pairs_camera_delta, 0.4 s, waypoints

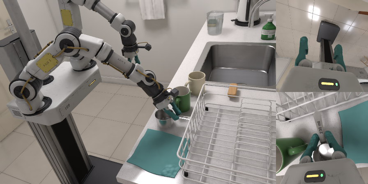R 157 92 960, 65 73 19, -42 56 -72, 16. L -19 -127 1168, 15 82 55, -41 56 -72, 72. Camera 690, -15 -82 -55

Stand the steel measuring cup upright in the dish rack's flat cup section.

R: position x=-4 y=-11 z=-7 rotation rx=+0.3 ry=-0.4 rz=+0.0 grip=-16 | L: position x=+0 y=+0 z=+0 rotation rx=+0.0 ry=+0.0 rz=-0.1
